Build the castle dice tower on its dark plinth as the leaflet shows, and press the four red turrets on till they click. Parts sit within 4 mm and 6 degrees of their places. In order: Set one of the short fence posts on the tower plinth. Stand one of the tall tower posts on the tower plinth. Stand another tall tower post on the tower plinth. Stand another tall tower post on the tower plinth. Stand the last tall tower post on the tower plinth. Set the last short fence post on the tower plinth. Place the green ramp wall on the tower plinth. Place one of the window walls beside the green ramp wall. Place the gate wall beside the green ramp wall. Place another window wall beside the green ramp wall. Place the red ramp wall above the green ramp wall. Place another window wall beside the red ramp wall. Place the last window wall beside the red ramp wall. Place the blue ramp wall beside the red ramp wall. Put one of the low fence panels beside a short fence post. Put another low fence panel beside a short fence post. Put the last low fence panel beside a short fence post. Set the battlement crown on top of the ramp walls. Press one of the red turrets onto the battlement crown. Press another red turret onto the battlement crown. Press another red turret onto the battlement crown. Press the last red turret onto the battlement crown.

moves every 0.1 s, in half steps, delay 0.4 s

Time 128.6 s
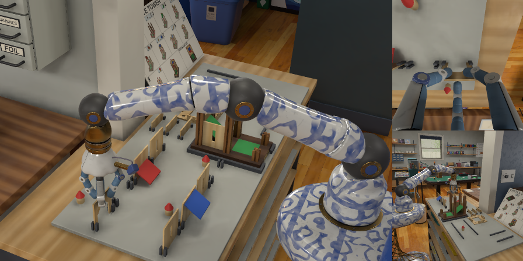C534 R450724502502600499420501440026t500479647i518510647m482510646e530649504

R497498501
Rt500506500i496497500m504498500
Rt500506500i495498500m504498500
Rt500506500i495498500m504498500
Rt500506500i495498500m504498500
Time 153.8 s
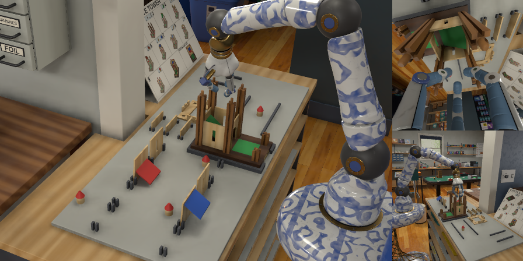C534 R526692593512594531458477588026t500479646i519511647m482510647e580608526

R412508432490552516500
R414532433490552516500
R416548438490552516500
R419560441491552514500
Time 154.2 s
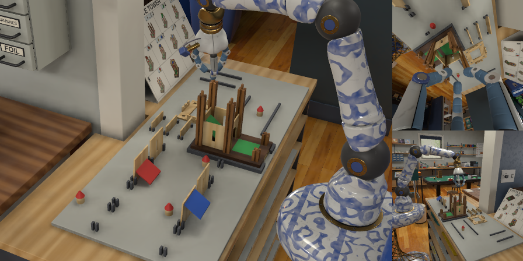C534 R515675584509597523492478597026t500479646i519511647m482510647e578609524

R425568443489550513500e451530506
R428574447490548511500e453532507
R431576450490544511500
R433582450490540509500
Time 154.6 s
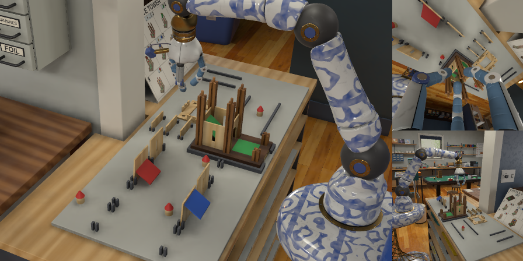C534 R496680569506599514530485594026t500479646i519511647m482510647e566614525

R436588454491538507500
R448582462494530506500
R463572474494522504500
R478550484497514503500
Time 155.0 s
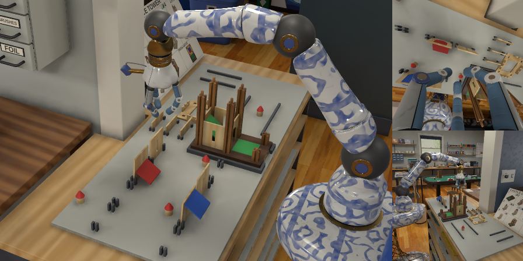C534 R481696558502600506562494578026t500479646i519511647m482510647e555621525

hold
R498504499
hold
hold
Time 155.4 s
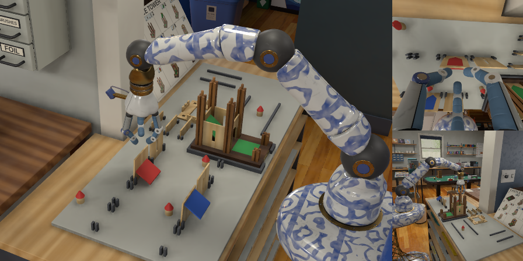C534 R470712549500600501578499562026t500479646i519511647m482510647e546630525

hold
hold
R504518501501500504500
R506534502500498506500
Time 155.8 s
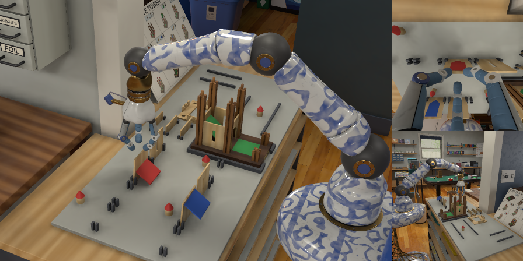C534 R469716548499600501580500560026t500479646i519511647m482510647e544631524

R504538501
R502534501
R500520500
hold
hold
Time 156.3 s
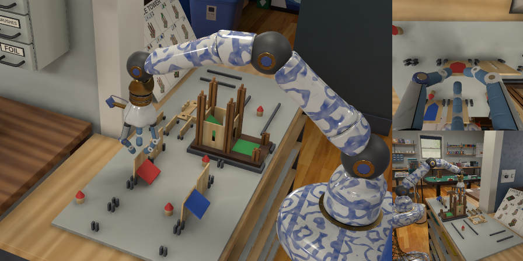C534 R469719549497600501580502560026t500479646i519511647m482510647e545631525

R502500501t500503500i497498500m503499500
Rt500505500i495497500m505498500
R502500501
Rt500505500i495497500m505497500
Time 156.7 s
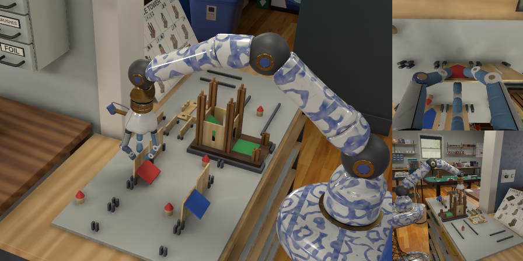C534 R469724549496600501579502561026t500479646i519511647m482510647e544632525

Rt500505500i495497500m504497500
Rt500505500i495497500m505497500
Rt500505500i495497500m505497500
Rt500505500i495497500m505497500
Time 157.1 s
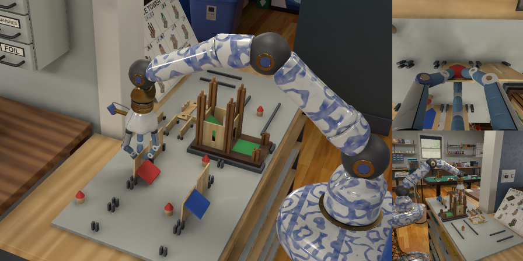C534 R470724549496600501579502561017t500484646i515508647m486509647e545631525

Rt500505499i499500499m501500499
Rt500506499
Rt500505497i492496496m508495496
R502498501t500513492i482490489m519488488
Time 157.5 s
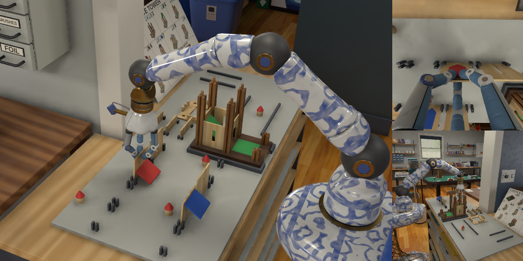C534 R470724549496600501579502561007t500489647i510505647m490506648e545631525

R502488501t500521486i473485480m528483479
R502474501t500523485i472486478m531482476
R503456499
R500452500t500517490i480490486m524486483
R500468500t500515491i481491487m522487484
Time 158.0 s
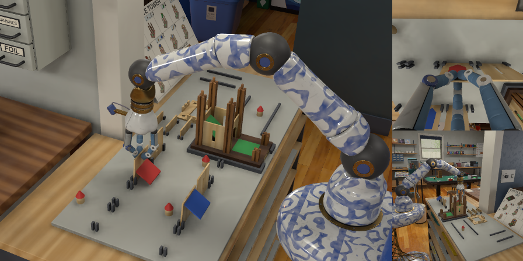C534 R470724549496600501579502561002t500491647i507502646m491506647e544631525

R500488500
R500498500
hold
R500494500502498501500
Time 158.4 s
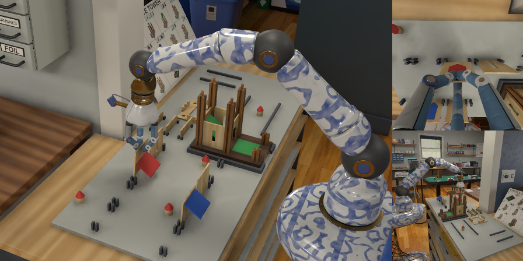C534 R470716549496600501579502561000t500492646i505501645m492505647e546629524

R502470501503480499500
R504442501503458499500
R508422503505434498500
R511416504508418496500t500518489i478490484m525485481
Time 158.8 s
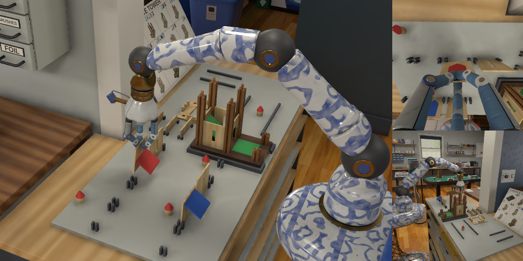C534 R470715549496600501579502561000t500492646i506501645m491505647e547629524

R513418505508412496500t500520487i476488481m527484478
R516426508506410496500t500522485i474487478m530482475
R518432509506410494500t500522486
R521436512506410494500
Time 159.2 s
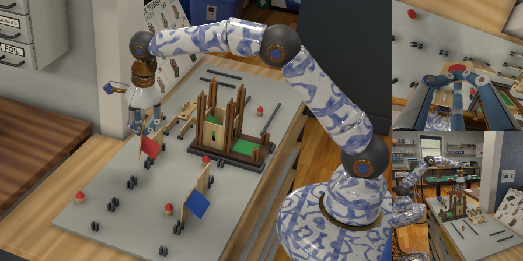C534 R471702549496600503553500585000t500492646i506501645m491505647e549626525

R526442511505412493500
R529444513505412491500
R533446516507410492500e525488513
R534450517507410492500e529486515
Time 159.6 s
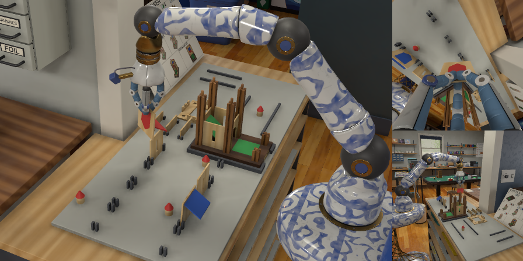C534 R474687551497600505490495599000t500492646i506501645m492505647e554623526

R540454519505410491500
R544456520505410491500
R549460524506412489500
R554462526506412489500
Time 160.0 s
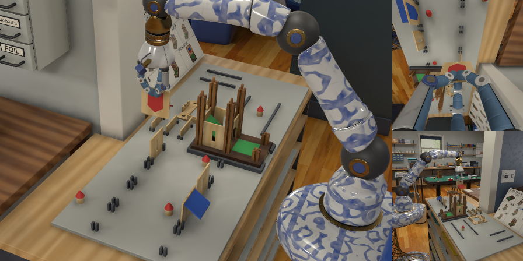C534 R480675554498600507431493572000t500492646i506501645m492505647e559619528

R561468530504410489500
R569472533504412489500
R581478540504420489500
R593484544504432489500
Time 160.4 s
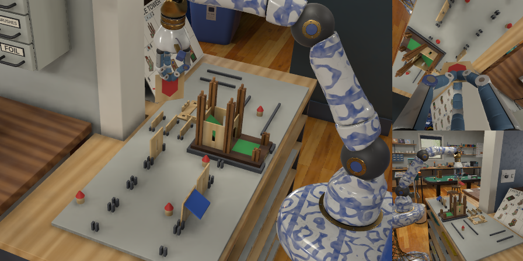C534 R490666559498600510401497516000t500492646i506501645m492505647e567615529

R601494549503456492500
R603504550501480496500
R601518549
R596528547
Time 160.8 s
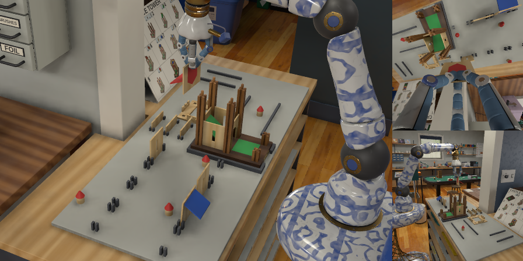C534 R505661566499599511410504456000t500492646i506501645m492505647e579610529

R578536538
R554538528
R527524514
R509508505
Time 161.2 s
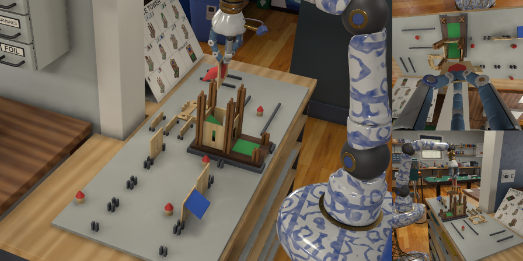C534 R527663577499599511417505444000t500492646i506501645m492505647e592604522

Rt500517490i479491485m523486483
Rt500515491i481491487m522487484
hold
hold
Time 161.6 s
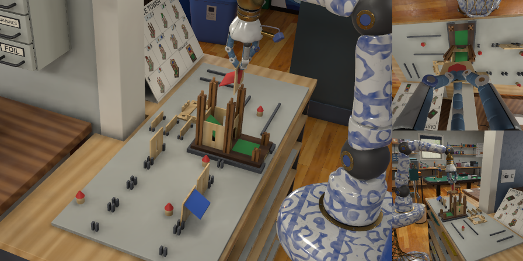C534 R537669581499599511417505444000t500492646i506501645m492505647e597603518

hold
R496508499499500497500
R494516498
R494522500
R498520499
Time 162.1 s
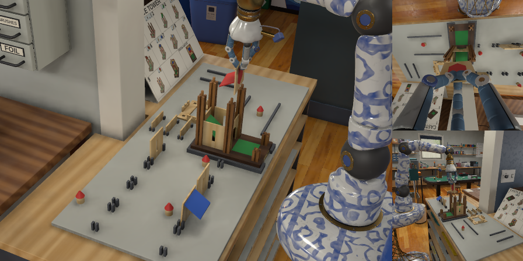C534 R537669581499599511417506444000t500492646i506501645m492505647e596603518

R500514500
hold
hold
hold
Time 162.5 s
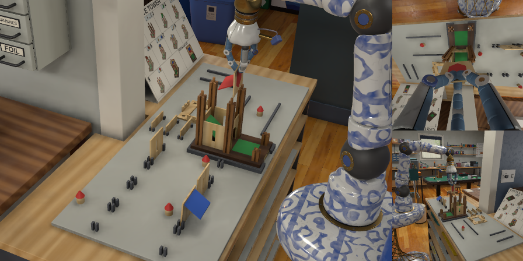C534 R536672581500599511417506444000t500492646i506501645m492505647e596603519

hold
R502500501
R502502501498502499500
R502508501
R499512502
R498510499
R499508496
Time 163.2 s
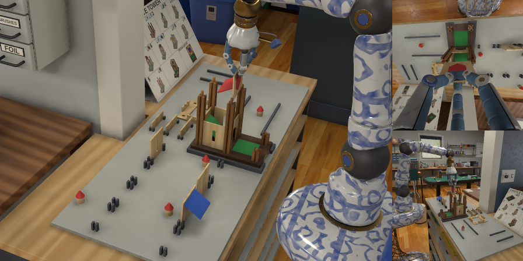C534 R536674581500599511417506444000t500492646i506501645m492505647e596603520

R499508496
R500508500
R499508502
R501508503
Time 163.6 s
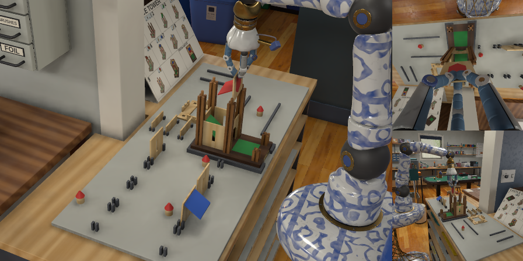C534 R536676581501599510417506445000t500492646i506501645m492505647e595604520

hold
R500502500
hold
hold
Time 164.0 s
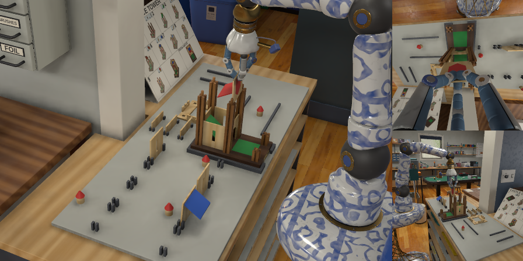C534 R536677581501599510417506445000t500492646i506501645m492505647e595604520

R506516508490500505500
R507532515482500508500
R505546515485500507500
R502554507
R500556500
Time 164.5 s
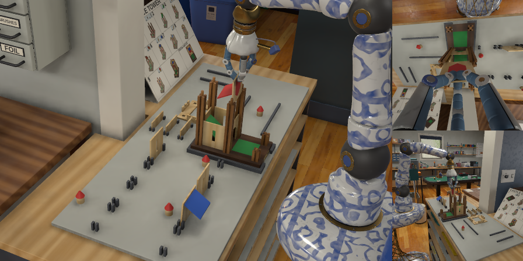C534 R536678581501599510417506445000t500492646i506501645m492505647e595604520

R500554500t500518489i478490484m525485481
R500542500t500520487i476489481m527484478
R500528500t500522485i473487478m529482475
R500514500t500517490i479491485m523486483
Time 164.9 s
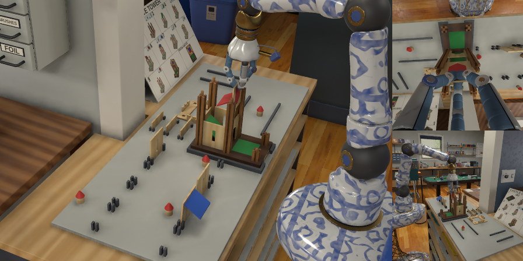C534 R537687583496600501417497445000t500492646i506501645m492505647e594605526

Rt500515491i481491487m522487484
Rt500517489i478490484m524485481
Rt500520488i476489482m527484479
Rt500516491i480491486m522487484
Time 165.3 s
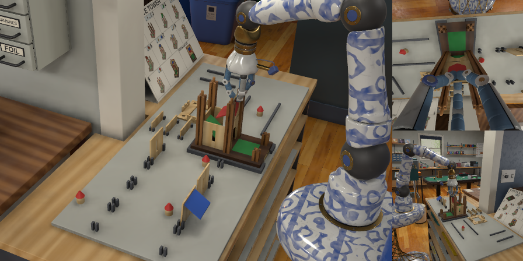C534 R537696583497600501417498445000t500492646i506501645m492505647e593606528

R500502500t500506497i493497496m508495496
R500500500t500499500i501500500m499500500
Rt500499500i501501500m499501500
Rt500498500i501501500m499501500
Rt500498499i502501499m499501499
Rt500495499i505504500m496502499
Rt500493500i509507501m493503499
hold
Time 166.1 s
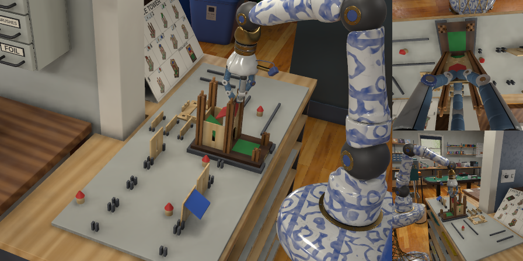C534 R537697583496600501417498445004t500490647i508501646m490507648e593606528

Rt500496501i505505501m497501500
R500494500t500497500m498501500
R501470498t500497500i502502500
R500442494
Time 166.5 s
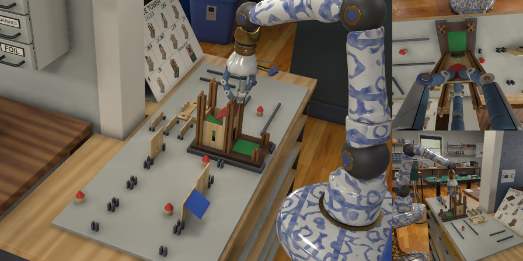C534 R537697583496600501417498445016t500484646i513506646m485509647e593606528

R495420479
R486414461498498499500m499500500
R471444432499498497500
R460484409499498497500
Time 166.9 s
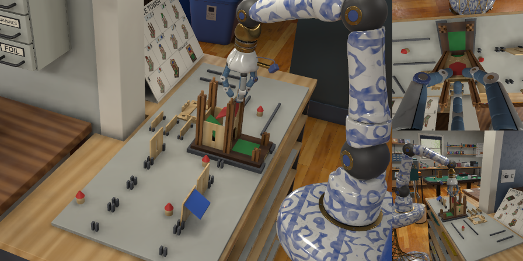C534 R537693583496600501417498445024t500480646i517510646m483510647e593606527

R455522399
R457544402498496499500
R458558409498496499500
R461566414499496497500
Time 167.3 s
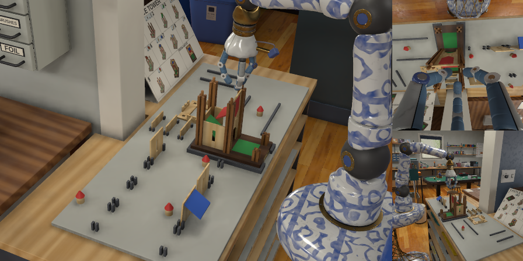C534 R533679572497600501417498444026t500479646i518510646m482510647e595604520

R463572414
R464576417498498499500
R466580424e466510528
R468580429498498499500
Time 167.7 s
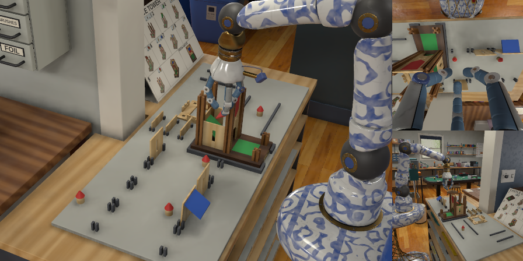C534 R524689552499600501418499442026t500479646i518510646m482510647e595603515

R475572446
R483560464499498502500
R493534483
R498510495
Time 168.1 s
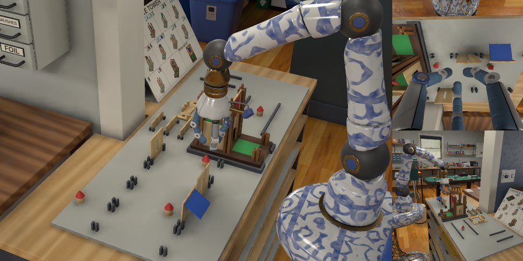C534 R516705535500600501419500441026t500479646i518510646m482510647e588605519

hold
hold
hold
R502518501499500497500
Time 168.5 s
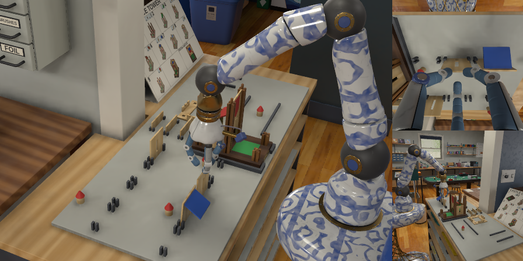C534 R513715529500600500420500440026t500479646i518510646m482510647e581607523

R503536503497498497500
R501540503
R502532501
R500520500
hold
